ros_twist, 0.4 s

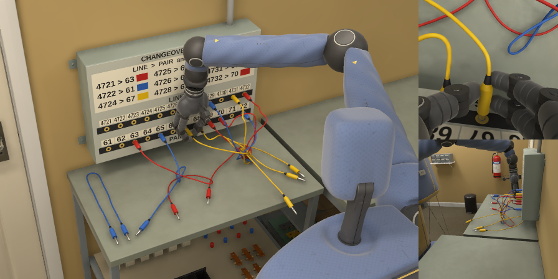R 945 -127 131, 13 1 -99, -7 100 0, 6, tips 0 -19 175, 15 9 177, -15 11 178. Base. Camera -484 616 1312, 69 -40 -60, -48 -88 3

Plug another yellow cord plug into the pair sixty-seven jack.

twist: {linear: {x: 0.031, y: -0.001, z: 0.002}, angular: {x: 0.00, y: 0.00, z: 0.00}}
gripper: {position: 0.000}
thumb: {thumb_x: 0.000, thumb_y: 0.016, thumb_z: -0.014}
index: {index_x: 0.000, index_y: -0.013, index_z: -0.011}
middle: {middle_x: 0.000, middle_y: -0.015, middle_z: -0.010}
cmd_vel: {linear: {x: 0.000, y: 0.000}, angular: {z: 0.000}}
